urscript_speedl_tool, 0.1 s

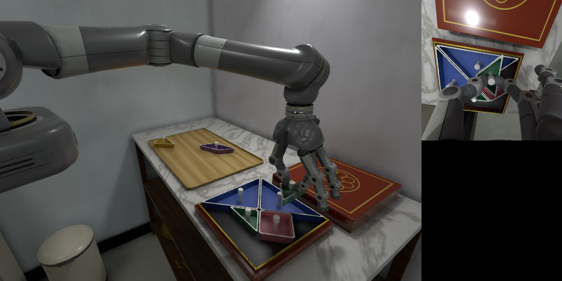R 201 320 475, 2 100 -2, 62 -2 -79, 10, tips 0 -19 175, 30 95 176, 0 15 178, -30 95 176. Camera 1241, -2 38 92, 100 5 0

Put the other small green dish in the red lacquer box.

speedl(in_tool([-0.059, 0.155, 0.023, -0.03, -0.02, 0.19]), a=5)
rq_move(255)
set_thumb([0.000, 0.000, 0.000])
set_index([0.000, 0.000, 0.000])
set_middle([0.000, 0.000, 0.000])
set_ring([0.000, 0.000, 0.000])
